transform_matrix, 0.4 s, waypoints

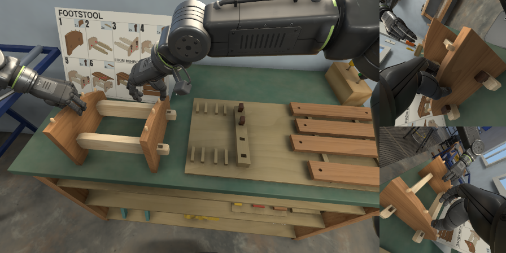R 500 69 958, 24 -1 -97, 14 99 2, 43, tips 13 11 105, 20 67 106, 5 66 106, -9 35 51, -19 34 47. L 539 295 881, 25 -9 -96, 18 98 -5, 13, tips 13 -25 104, 20 -50 105, 6 -50 105, -8 -36 47, -18 -35 43. Base. Head -4 51. Camera 152 -5 1273, 62 -4 -79, -6 -100 0
right matrix: -0.962 0.136 0.237 0.500 0.137 0.990 -0.014 0.069 -0.237 0.019 -0.971 0.958; gripper: 0.043; thumb: 0.013 0.011 0.105; index: 0.020 0.067 0.106; middle: 0.005 0.066 0.106; ring: -0.009 0.035 0.051; little: -0.019 0.034 0.047
left matrix: -0.952 0.182 0.248 0.539 0.163 0.982 -0.094 0.295 -0.260 -0.049 -0.964 0.881; gripper: 0.013; thumb: 0.013 -0.025 0.104; index: 0.020 -0.050 0.105; middle: 0.006 -0.050 0.105; ring: -0.008 -0.036 0.047; little: -0.018 -0.035 0.043
base: 0.000 0.000 0.000
head: -0.063 0.883

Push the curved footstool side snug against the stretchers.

right matrix: -0.960 0.138 0.242 0.500 0.143 0.990 0.000 0.069 -0.239 0.035 -0.970 0.958; gripper: 0.042; thumb: 0.013 0.012 0.105; middle: 0.005 0.067 0.106; ring: -0.009 0.035 0.054; little: -0.018 0.033 0.049
left matrix: -0.952 0.183 0.244 0.536 0.166 0.982 -0.088 0.291 -0.256 -0.044 -0.966 0.878; gripper: 0.000; thumb: 0.016 -0.044 0.098; index: 0.018 -0.040 0.102; middle: 0.005 -0.041 0.101; ring: -0.008 -0.036 0.046; little: -0.018 -0.034 0.043
head: -0.054 0.883
